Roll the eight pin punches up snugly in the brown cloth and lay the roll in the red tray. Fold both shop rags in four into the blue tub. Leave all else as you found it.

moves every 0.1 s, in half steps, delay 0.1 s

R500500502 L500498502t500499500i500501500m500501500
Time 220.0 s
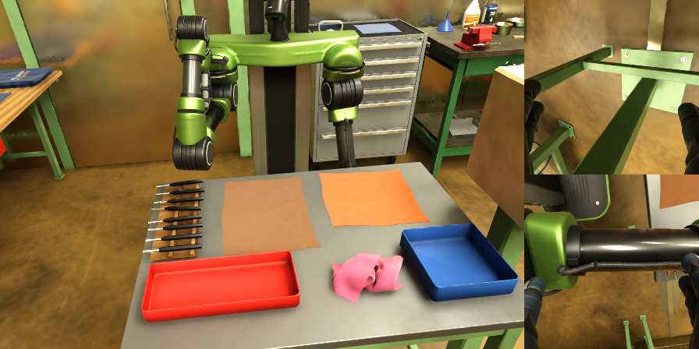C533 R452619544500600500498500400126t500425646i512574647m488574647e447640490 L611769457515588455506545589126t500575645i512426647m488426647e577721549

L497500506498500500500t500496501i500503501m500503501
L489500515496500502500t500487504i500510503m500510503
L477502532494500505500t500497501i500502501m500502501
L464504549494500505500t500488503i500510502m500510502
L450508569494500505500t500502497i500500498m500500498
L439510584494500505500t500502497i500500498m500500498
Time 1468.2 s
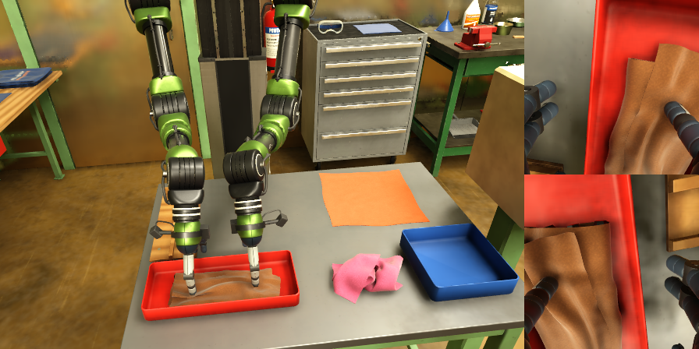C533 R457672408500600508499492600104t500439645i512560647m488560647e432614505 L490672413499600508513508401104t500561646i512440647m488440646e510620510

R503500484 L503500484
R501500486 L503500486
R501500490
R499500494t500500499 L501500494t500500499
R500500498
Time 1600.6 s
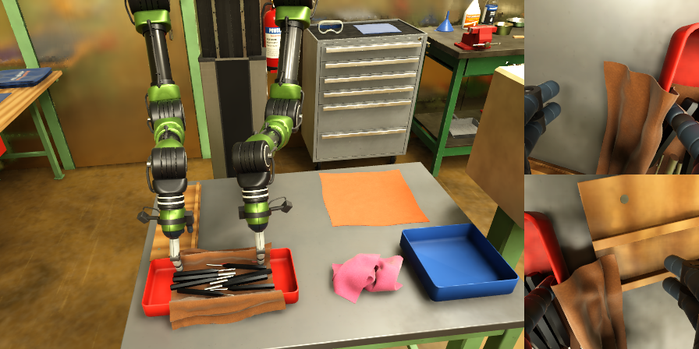C533 R446673427500598520500480598099t500442645i512558647m488558646e426624517 L493673430497598521513521403099t500558645i512442647m488442647e513627520

R501500490 L501502490
R501498492 L501500490
R502498500 L498498498
R505500510 L495498506
R511500515 L485498513
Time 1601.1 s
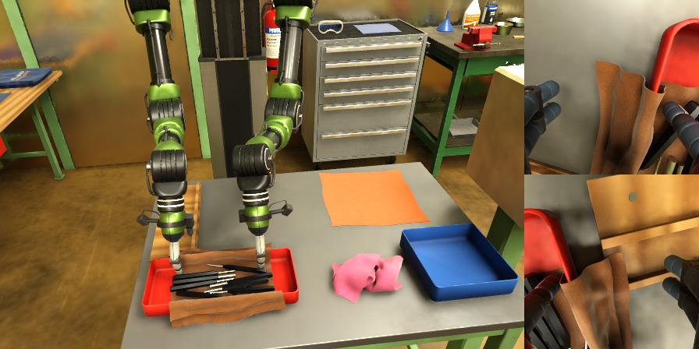C533 R446674425500598521500479598100t500441645i512558647m488558646e426622515 L493674428497598521513521403100t500559645i512442647m488442647e513626518

R519498516 L477498514
R531498515t500501500 L467498511
R539498513 L461498509t500499500
R539500511 L462498505
R535498507 L468498505
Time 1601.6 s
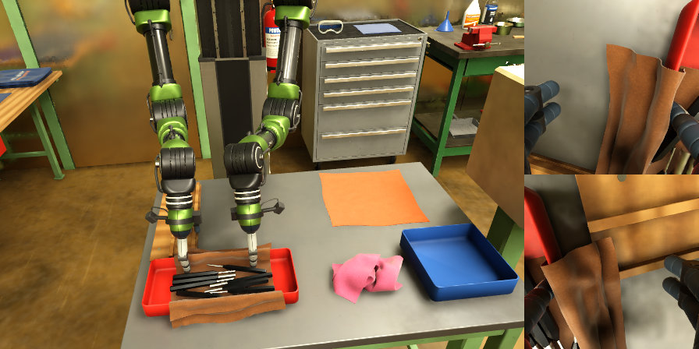C533 R451674428499598520499480598100t500441645i512558647m488558646e428623517 L487674430497598521513521403100t500559645i512442647m488442647e511626519

R524498504 L480498502
R516498501 L490498499
R508498495 L497498494
R505498490 L499500490
R503498486 L501500488
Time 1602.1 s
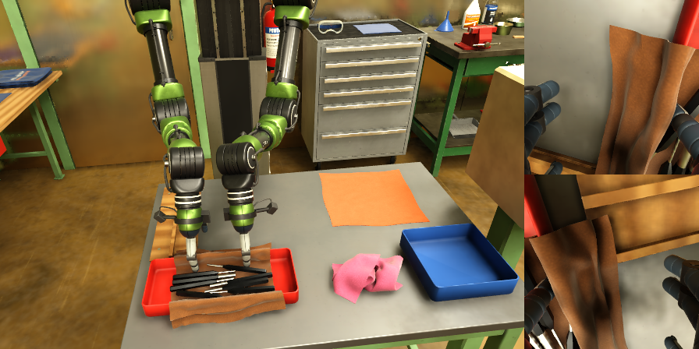C533 R455674427499598520499480598100t500441645i512558647m488558646e430623516 L484674430497598521513521403099t500559645i512442647m488442647e510625518

R503498484 L501500484t500501500
R503498484 L502498482
R503498484t500499500 L502498482
R503498484 L503498484t500502500
R501500486 L501498486
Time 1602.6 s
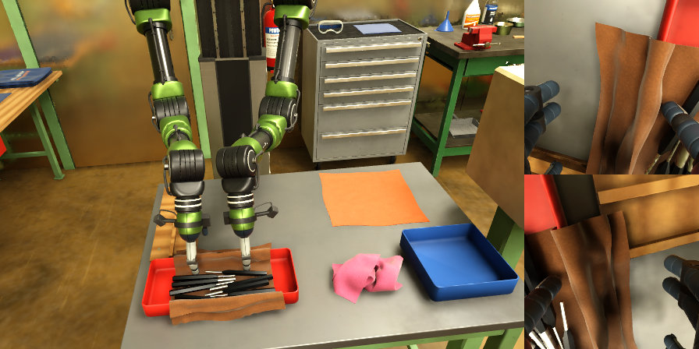C533 R456674424500598521500479598099t500442645i512558647m488558646e430620513 L484674426497598521513521403099t500558645i512442647m488442647e509623515

R501498490 L499498488t500502500
R501498494t500498500 L499498492
R500496500 L500496500t500502500
R499494508 L499494508
R497488510 L501486510
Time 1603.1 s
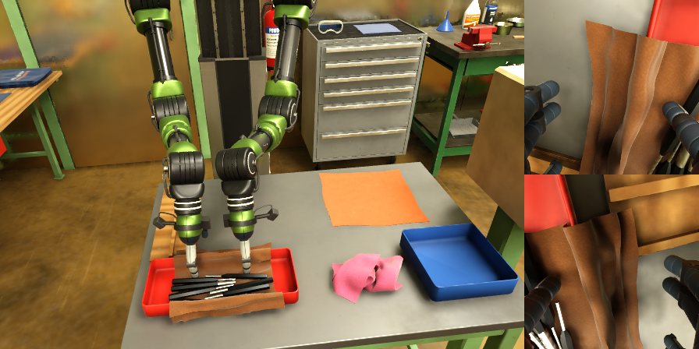C533 R456674422500598521500479598100t500441646i512558647m488558646e431619511 L485673424497598521513521403100t500559646i512442647m488442647e509622513

R495480508 L501480510
R494468505t500501500 L505468508t500499500
R492460501 L506460505
R492456501 L508456503
R492454501 L508456501
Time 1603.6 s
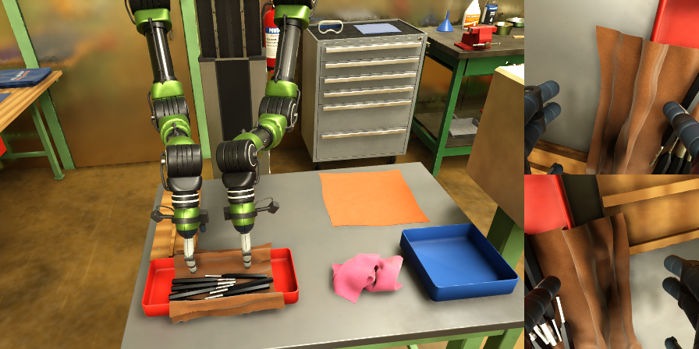C533 R455669423500598520500480598100t500441645i512558647m488558646e430619512 L485669426497598520513521403100t500560646i512442647m488442647e509623514

R494460501 L506462501
R496468500 L504468502
hold
R498490502 L502490502
hold
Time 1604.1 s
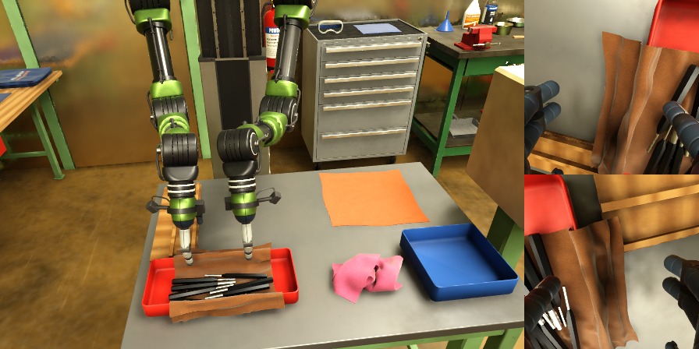C533 R454662423500598520499480598100t500441645i512558647m488558646e430619511 L486662426497598521513521403100t500559646i512442647m488442647e509622513

hold
hold
R498504504 L502502504
R498510504 L503508506
R494518505 L507518507
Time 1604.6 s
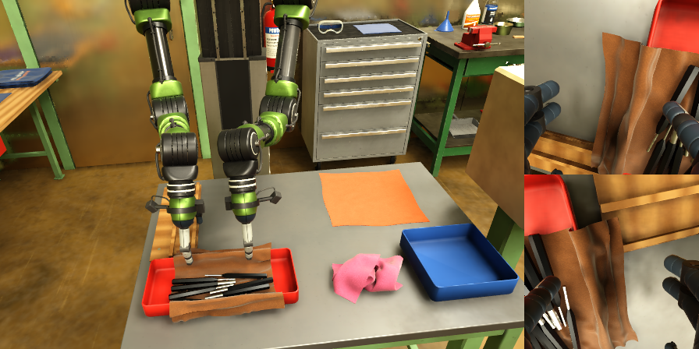C533 R454663423500598520499480598100t500441645i512558647m488558646e430619511 L486662426497598521513521403100t500559646i512442647m488442647e509622513

R494526505 L507526507
R492532505 L509532507
R492534505 L509534507
R492534505 L509534507
R494530505 L507532507
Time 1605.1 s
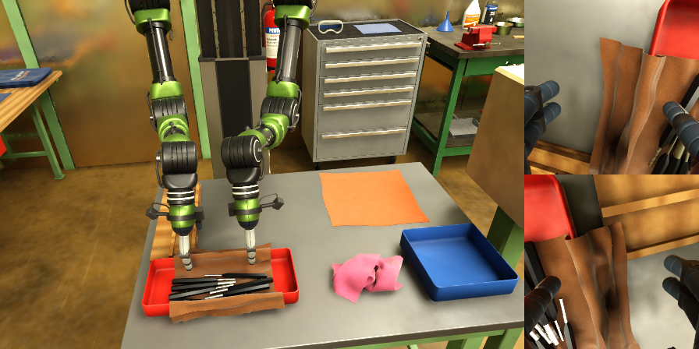C533 R452668423499598521500479598100t500441645i512558647m488558646e429620512 L488668427497598521513521403100t500559646i512442647m488442647e510623515

R496526504 L505528506
R498522504 L502522504
R498518502 L500516502
R500512502 L500512502
R498508504 L500506504
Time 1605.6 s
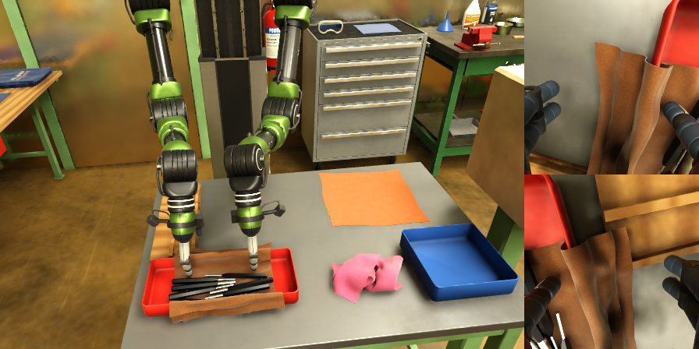C533 R452673423500598521499479598100t500441645i512558647m488558646e429620513 L489673427497598521513521403100t500559646i512442647m488442647e511624516

R499502508 L499502508
R499500512 L499502512
R499500514 L499502514
R499500516 L499502516
R497500516 L498500518t500499500
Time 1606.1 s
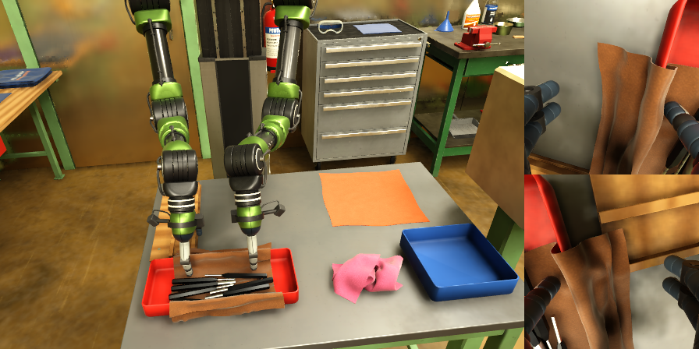C533 R452674425500598520500480598100t500440645i512558647m488558646e429621514 L488674428497598520513520403100t500560645i512442647m488442647e511625517

R497500516 L497500516
R499498512 L499500514t500498500
R499490508 L501492508
R500480504 L501480506
R500464502 L500464502
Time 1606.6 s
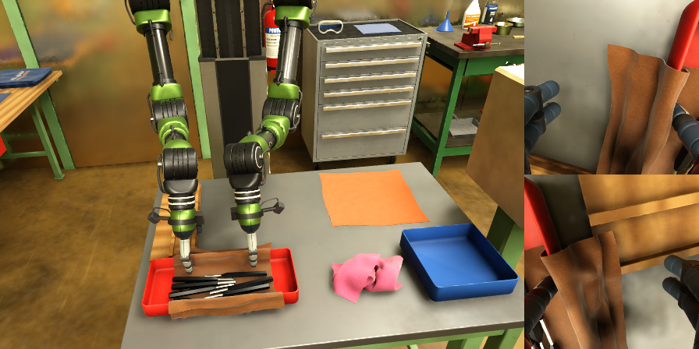C533 R451674427500598520500480598100t500440645i512558647m488558646e428623516 L488674431497598520513521403100t500559645i512442647m488442647e511626519

R500454500 L500452500
R500452500 L500452500
R500460500t500502500i500498499m500499500 L500458500t500499500
R500472496498498500500t500505501i500498500m500496501 L502474496498500500500t500495500i500503500m500503500
R499486490494498499500t500503500i500498500m500497500 L503484490494502499500t500497500
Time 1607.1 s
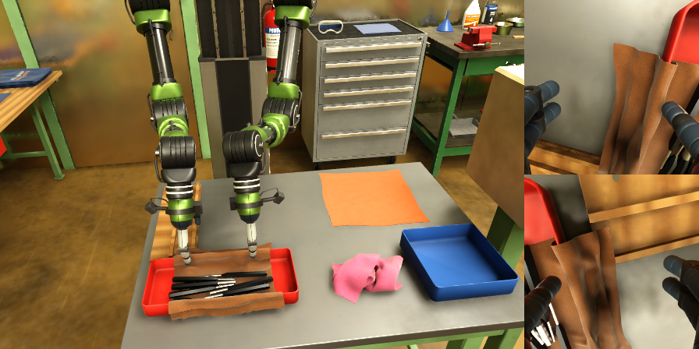C533 R451666427500598520500480598098t500442645i512557647m488557646e429622515 L488666430497598520513521403098t500558645i512443647m488443647e511625518

R500492478490498499500t500504500i500497500m500496500 L504494478492502499500t500494500i500504500m500504500
R499496466490498499500t500511500i500491500m500491500 L507496465490502499500t500487501i500510501m500510501
R500496454490498501500t500502500i500499500m500498500 L510498455490502499500t500496500i500502500m500502500
R499496446490498501500t500508500i500493500m500492500 L511496445488502499500t500492500i500507500m500507500
R501496440488498499500t500497500i500500499m500501500 L513496439488502499500t500505499i500499499m500499499
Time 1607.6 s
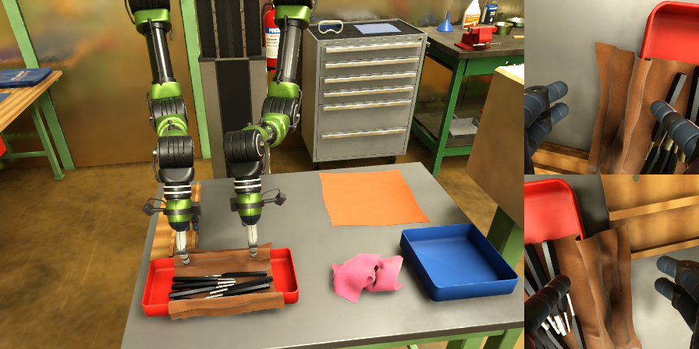C533 R451665421500599515498485599083t500450646i512551647m488550647e429621513 L490665424498599515511515402081t500548646i512450647m488450647e511624516

R500496436488498499500t500499500i500498500m500499500 L512496435488502499500t500503500i500501500m500501500
R500496436488498499500m500502500 L512496435488502499500i500499500m500499500
R501496438488498499500m500500499 L513496437488502499500t500499500
R499496444488498499500t500506500i500495500m500495500 L513494443488502499500t500494500i500504500m500504500
R500496450488498499500t500502500i500497500m500497500 L512496451488502499500t500497500i500503500m500503500
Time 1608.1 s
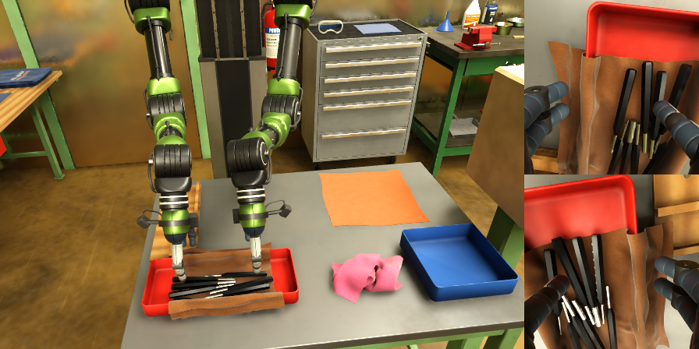C533 R452664407500600508497492600081t500450646i512549647m488548646e430615506 L492664411499600508510508401081t500549645i512451647m488451647e511619509

R499496462488500501500t500504500i500496500m500496501 L509496463488502499500t500495500i500504500m500504500
R498496474488500501500t500512499i500490500m500490500 L506496473490502499500t500487499i500510499m500510499
Rt500500499i500499500m500501500 L503496486492500499500t500501500i500501500m500501500
Rt500497500i500502500m500503500
R500498500
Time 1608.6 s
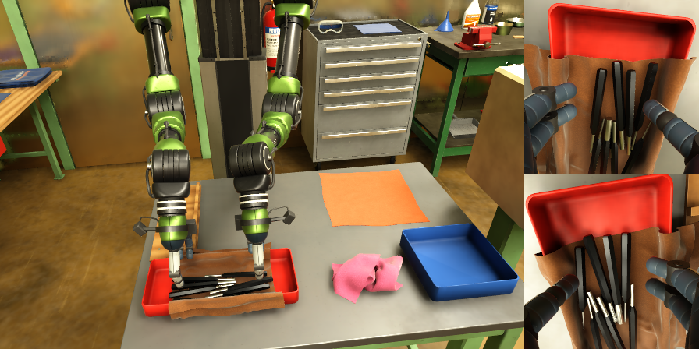C533 R451664400500600501496499600068t500457645i512542647m488542647e430611502 L494664404500600501509501400067t500542645i512458647m488458647e511617505

hold
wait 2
R500500504t500498500i500502500m500502500 L498500502t500502500i500498500m500498500
R502500504502500500500t500496500i500504500m500503500 L494502503502500500500t500503500i500496500m500496500
R502504504 L488504503
R504506502t500496500i500504500m500504500 L484506501t500503500i500496500m500496500
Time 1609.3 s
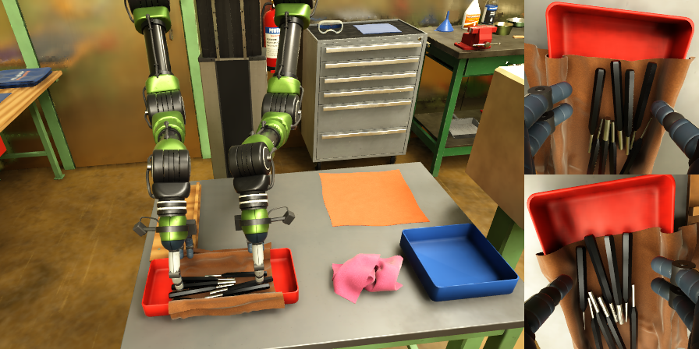C533 R451664400500600500496500600077t500452646i512546647m488547647e430611502 L493664404500600501510501400077t500548646i512454647m488454647e511617506

R504510502502500500500 L482510502502500500500
R504512504t500497500i500503500m500504500 L482512502t500504500i500497500m500497500
R502512504502500500500 L484512501502500502500t500503500
R502512504502500500500i500502500 L488512501502500502500
R502514504 L492512501
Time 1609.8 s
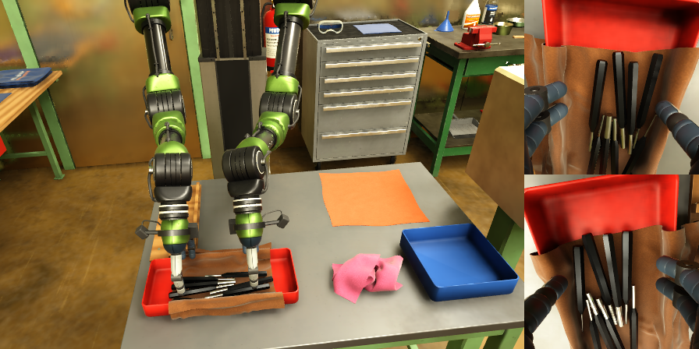C533 R452666400500600502496498600086t500448646i512551647m488551647e431610501 L490666404500600502509502400086t500553646i512449647m488449647e509616504

R500516504i500500499 L496514502502500500500
R500516502i500500499m500500499 L498518502
R500518502i500500499 L500518502
R500520502i500500501 L500520502
R500520504t500501500i500500501 L500520504
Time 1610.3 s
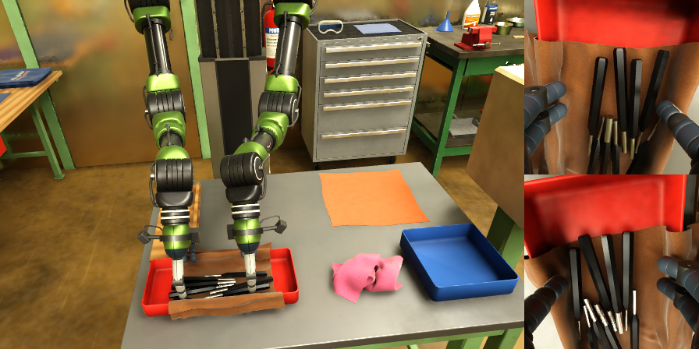C533 R453670400500600503496497600087t500447646i512551646m488552646e431610501 L489670403500600504509504401087t500553646i512449647m488449647e509615504

R500518502m500499501 L500518504t500499500
R500514504t500502500i500498500m500498501 L500516504t500500499
R498512502t500502500i500497500m500496501 L500512502t500496500i500502500m500502500
R498508502t500506500i500495500m500493500 L500510502t500497500
R498508502t500508500i500494500m500492500 L500508502498500500500t500496501i500502500m500502500
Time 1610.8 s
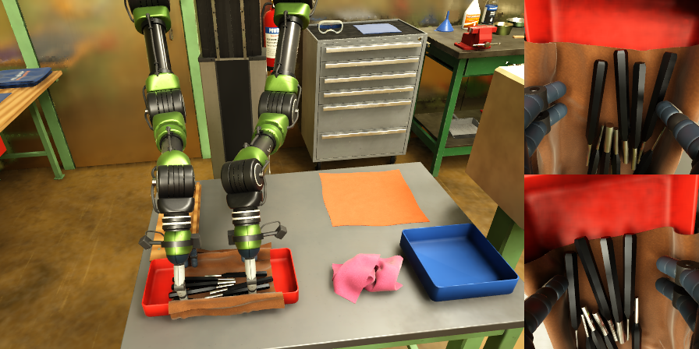C533 R453673400500600503496497600084t500449646i512550647m488550647e431610501 L489673404500600504509504401086t500552645i512449647m488449647e509615504

R498506504t500508500i500494500m500493500 L500508504t500493500i500505500m500505500
R500508504t500507500i500494500m500494500 L500508504t500491500i500506500m500506500
L501510506t500491500i500506500m500506500
R500508504500500500500t500502500i500498500m500499500 Lt500501500i500500499m500500499
R499508506t500499500i500501500m500503500 L499512506t500503501i500499500m500500499
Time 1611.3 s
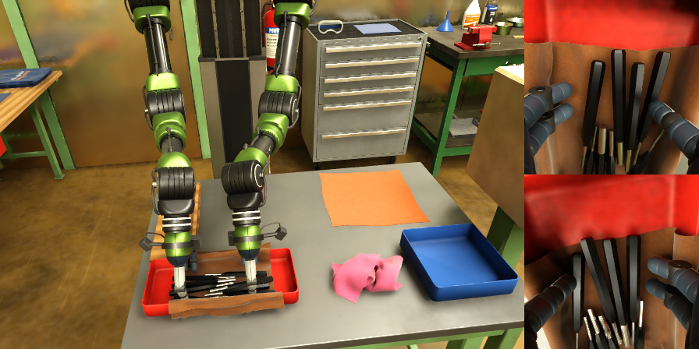C533 R453674400500600502496498600067t500457646i512542647m488540647e431610501 L489674403500600502510502400071t500544645i512455647m488455647e509615504

R499510506t500497500i500503500m500505500 L499512506502500500500i500499500m500499500
R498508504500500500500t500498500i500502500m500503500 Lt500500501i500501500m500501500
L501512508502500500500t500498500i500502500
R498502502 L501514508t500496500i500503500m500503500
Rt500504500i500497500m500497500 Lt500497500
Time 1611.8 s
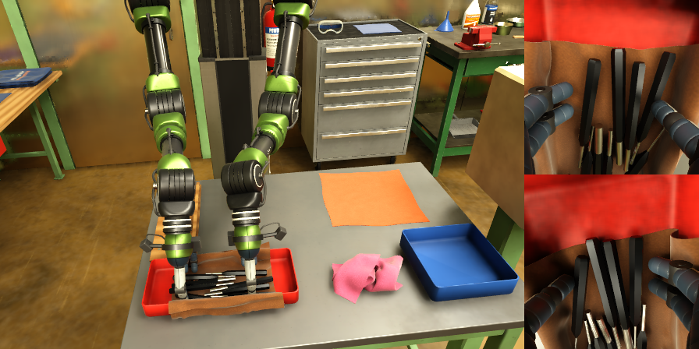C533 R452676401500600502496498600072t500455645i512543647m488544647e431610501 L489674403500600500510501400075t500548645i512456647m488456646e509616505

R500500504498500500500t500507500i500495500m500495500 Lt500493500i500505500m500505500
R500500504 L501512508504500500500t500491500i500506500m500507500
Rt500506499i500495499m500495499 Lt500493500m500505500
R500500502t500507499i500494499m500494499 L501512508t500492500i500505500m500506500
Rt500508499i500494499m500493499 Lt500495501m500504500
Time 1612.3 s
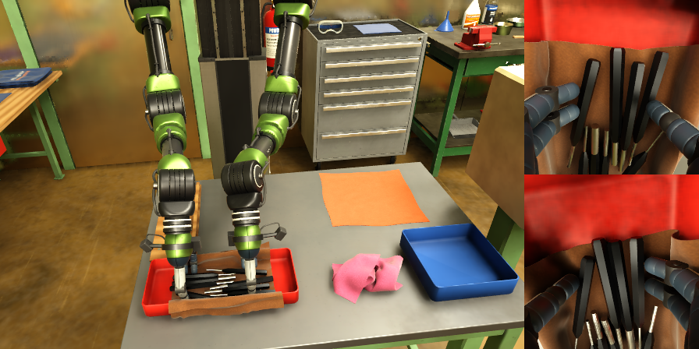C533 R452676401500600501496499600062t500460645i512539647m488539647e431611502 L489675403500600500510500400063t500542645i512462647m488462646e509616505

Ri500495500 L501512506502500500500t500494501i500504500m500505500
Rt500507500i500495500m500494500 Lt500499501i500501500m500500501
Rt500508500i500495500m500493500 Lt500496500i500502500m500503500
Rt500508499 Lt500494500i500503500m500505500
Rt500508499i500494499 Li500503499m500506499
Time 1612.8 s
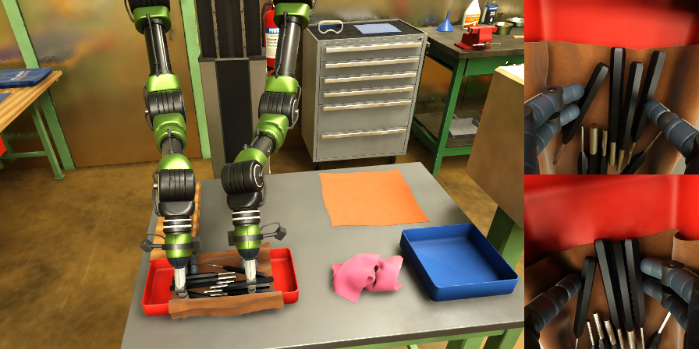C533 R452676401500600501496499600057t500462645i512536646m488537647e431611502 L489675403500600499510499400060t500540645i512466647m488461647e509616505

R498500502498500500500m500493499 Lt500494500i500503499m500506499
Rt500508499 Lt500494500
hold
hold
Lm500506500
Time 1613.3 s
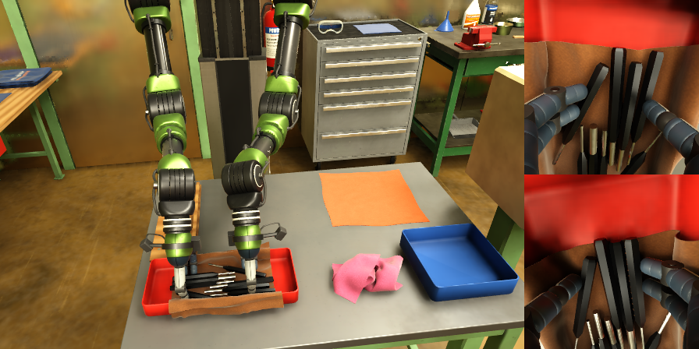C533 R452676401500600500496500600056t500462645i512535646m488537647e430611502 L489675403500600499510499400056t500539645i512469646m488461646e509616505

Lt500494500i500501500m500507500
hold
R500500500
hold
hold
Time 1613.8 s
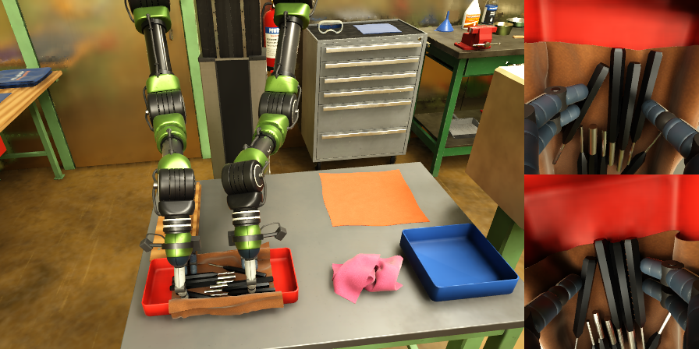C533 R452676401500600500496500600056t500462645i512535646m488537647e430611502 L489675403500600499510499400055t500538645i512470646m488462647e509616505

hold
hold
hold
hold
hold
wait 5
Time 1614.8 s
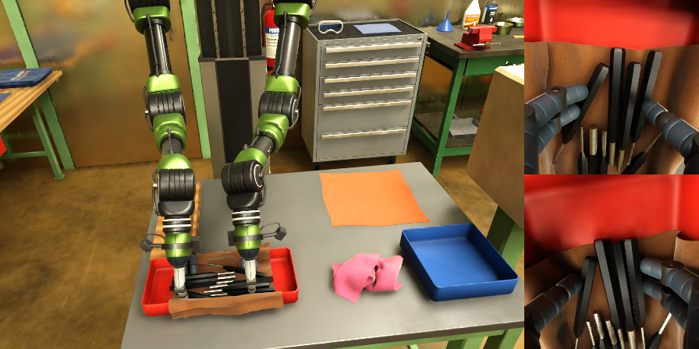C533 R452676401500600500496500600057t500462645i512535646m488537647e430611502 L489675403500600499510499400055t500538645i512470646m488462647e509616505

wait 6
Li500501500
hold
hold
Lt500494500
hold
hold
hold
hold
hold
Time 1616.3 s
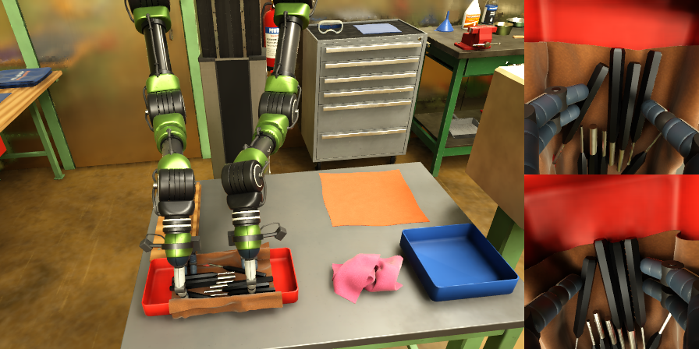C533 R452676401500600500496500600057t500462645i512535646m488537647e430611502 L489675403500600499510499400055t500537645i512470646m488461647e509616505

hold
hold
hold
hold
hold
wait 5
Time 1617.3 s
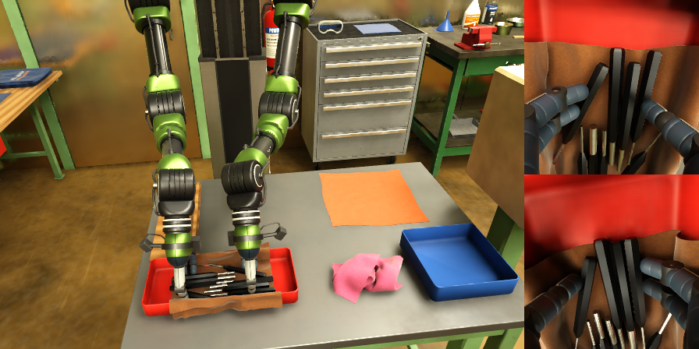C533 R452676401500600500496500600057t500462645i512535646m488537647e430611502 L489675403500600499510499400055t500537645i512470646m488461647e509616505

hold
hold
hold
hold
hold
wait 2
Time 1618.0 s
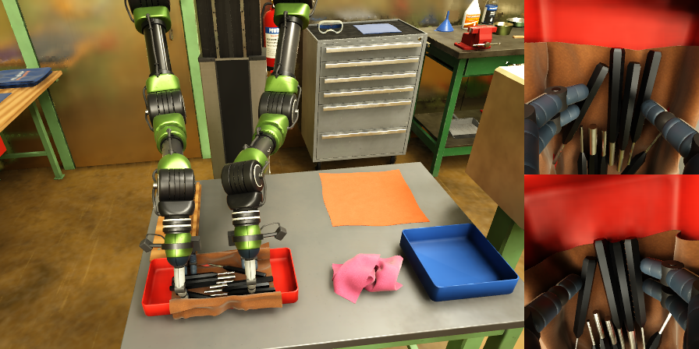C533 R452676401500600500496500600057t500462645i512535646m488537647e430611502 L489675403500600499510499400055t500537645i512470646m488461647e509616505

hold
hold
hold
hold
hold
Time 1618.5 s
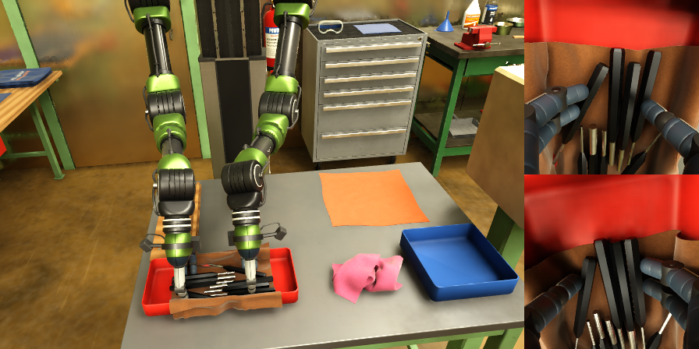C533 R452676401500600500496500600057t500462645i512535646m488537647e430611502 L489675403500600499510499400055t500537645i512470646m488461647e509616505

hold
hold
hold
hold
hold
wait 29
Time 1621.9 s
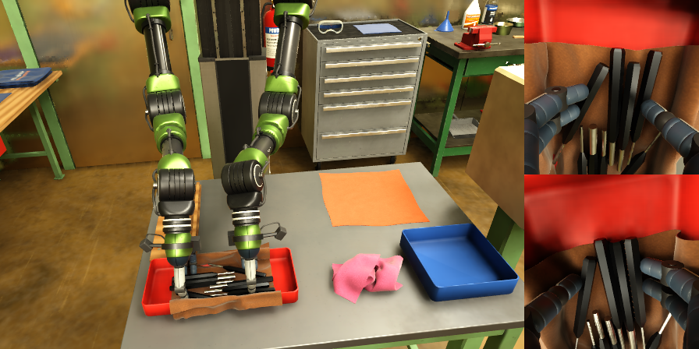C533 R452676401500600500496500600057t500462645i512535646m488537647e430611502 L489674403500600499510499400054t500537645i512470646m488461647e509616505

hold
hold
hold
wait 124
L501508506
L501504506
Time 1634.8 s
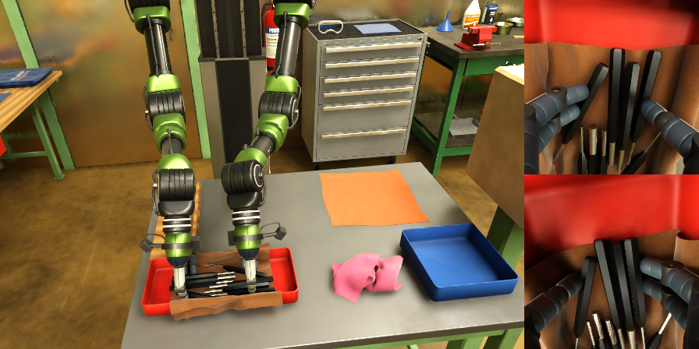C533 R452676401500600500496500600056t500462645i512535646m488537647e430611502 L489674403500600499510499400054t500537645i512470646m488461647e509616505

L500494504t500496500i500499500m500506499
L500486502t500501501i500494501m500502500
L500480502t500503501i500491501m500499500
L500478500t500504500m500497500
Rt500508499i500494500m500492499 L502480502t500505500i500493500m500495500
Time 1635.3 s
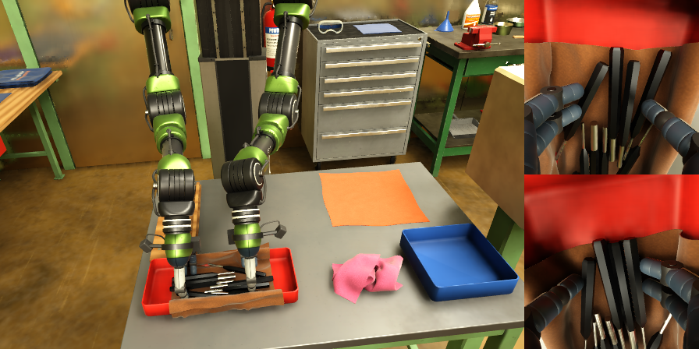C533 R452676401500600500496500600054t500465645i512534646m488537646e430611502 L489673403500600500510500400058t500538646i512464647m488463647e509616505

L502484502i500496500
L500488504t500505500i500495500m500495500
Ri500494499 L500492504i500496500
L500494504t500504500i500495500m500495500
L500494504t500504500i500496500
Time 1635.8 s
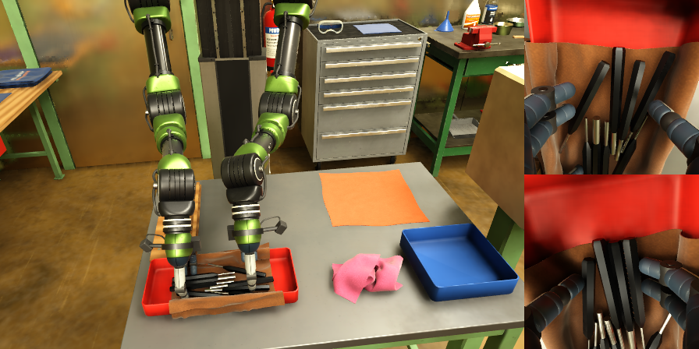C533 R452676401500600500496500600053t500465645i512534646m488536646e430611502 L489670403500600501510501400071t500545646i512457647m488457647e509616505

Lt500504500i500495500m500496500
L500496504t500503500m500497500
Rt500505500i500496500m500494500 Li500498500
hold
Rt500507499i500495499m500493499
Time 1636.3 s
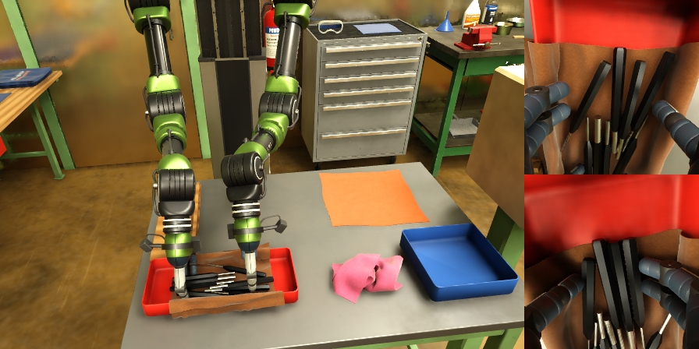C533 R452676401500600500496500600053t500464645i512534647m488536647e430611502 L489670404500600501510501400080t500549646i512452647m488452647e509616505

Rt500508499i500494499
Rm500492499
Rt500506499i500496499m500494499
hold
hold
Ri500496500
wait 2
R496500502i500495499
R492500503t500507499i500494499m500493499
R486500501t500506499i500496499m500494499
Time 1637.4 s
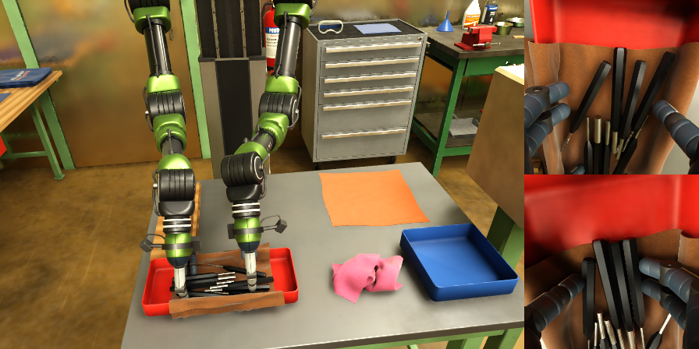C533 R452676401500600500496500600053t500465645i512534647m488536647e430611502 L489670404500600501510501400080t500549646i512452647m488452647e509616505

R482498502
R478498502
R476498502t500505500i500496500 L498498502
R478498500
R480498502
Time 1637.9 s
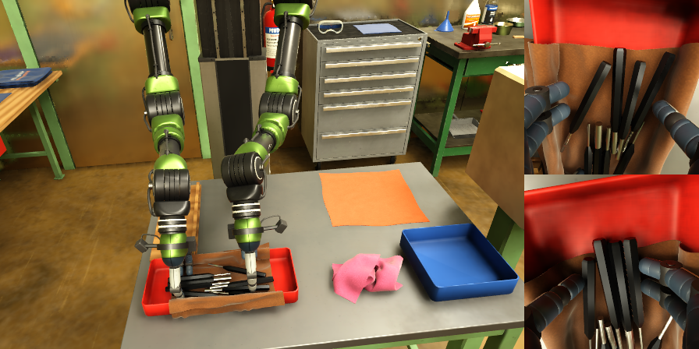C533 R449676401500600500496500600053t500465645i512534646m488535646e429612503 L489670404500600501510501400080t500549646i512452647m488452647e509616505

R482500502m500495500
R482500502
R484500501t500505499
hold
hold
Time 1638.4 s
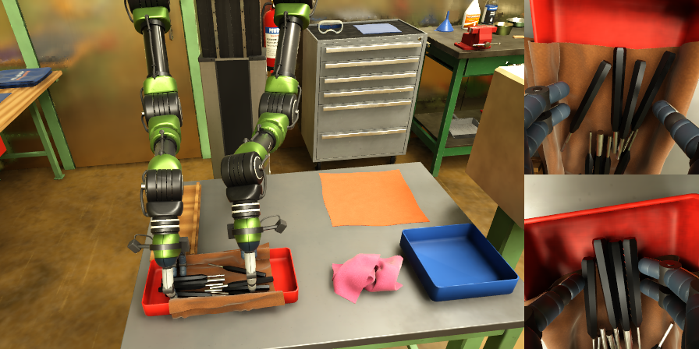C533 R446676400500600500496500600052t500465645i512533647m488534647e427613503 L489670404500600501510501400080t500549646i512452647m488452647e509616505

hold
R500498502i500496499
hold
Lt500502500i500498500m500498500
L498496502502500500500t500504500i500496500m500496500
